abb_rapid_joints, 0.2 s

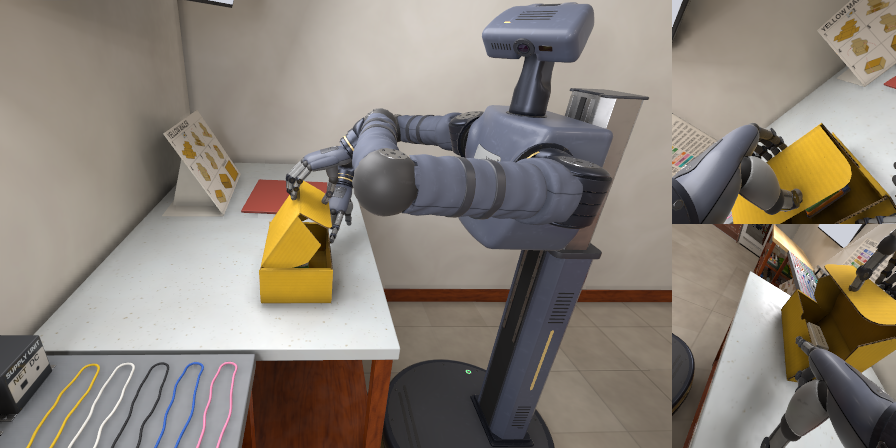R joints 71 65 -86 124 83 -45 -11, 421 -151 836, 1 3 -100, 38 92 3, 96, tips 18 -30 115, 27 146 94, 5 40 64, -10 38 59, -21 38 55. L joints 95 17 -85 116 48 -101 95, 503 -20 1003, 23 1 -97, -97 -2 -23, 58, tips 15 -11 124, 21 -84 125, 4 -84 125, -13 -83 122, -27 -85 109. Torso joints 617. Base. Camera 488 813 1326, -5 -90 -43, -100 4 4
T_ROB_R: MoveAbsJ [70.9,64.8,-85.9,124.1,82.5,-45.2,-10.7], vmax, fine, tool0;
T_ROB_R: g_MoveTo 96.0;
T_ROB_R: Set_thumb [17.6,-30.4,114.6];
T_ROB_R: Set_index [27.2,145.7,94.4];
T_ROB_R: Set_middle [5.4,40.2,64.0];
T_ROB_R: Set_ring [-9.8,37.5,58.6];
T_ROB_R: Set_little [-21.2,37.5,54.8];
T_ROB_L: MoveAbsJ [95.5,16.5,-85.4,115.9,47.6,-100.7,94.7], vmax, fine, tool0;
T_ROB_L: g_MoveTo 58.0;
T_ROB_L: Set_thumb [15.2,-10.5,124.5];
T_ROB_L: Set_index [20.9,-83.5,125.2];
T_ROB_L: Set_middle [4.4,-83.6,124.8];
T_ROB_L: Set_ring [-12.7,-83.3,121.8];
T_ROB_L: Set_little [-27.5,-85.4,108.8];
Set_torso [616.5];
Set_base [0.0,0.0,0.0];

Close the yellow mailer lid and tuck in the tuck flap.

T_ROB_R: Set_thumb [16.8,-30.9,113.3];
T_ROB_R: Set_index [27.1,147.0,92.4];
T_ROB_R: Set_ring [-10.3,37.2,58.7];
T_ROB_R: Set_little [-20.6,37.3,55.3];
T_ROB_L: MoveAbsJ [94.0,15.9,-90.5,120.7,38.2,-102.6,100.3], vmax, fine, tool0;
T_ROB_L: g_MoveTo 56.1;
T_ROB_L: Set_thumb [14.8,-11.3,124.5];
T_ROB_L: Set_index [20.9,-83.0,125.3];
T_ROB_L: Set_middle [4.1,-82.9,125.2];
T_ROB_L: Set_ring [-12.7,-82.9,121.8];
T_ROB_L: Set_little [-27.6,-85.4,108.8];
Set_base [0.1,0.0,0.0];
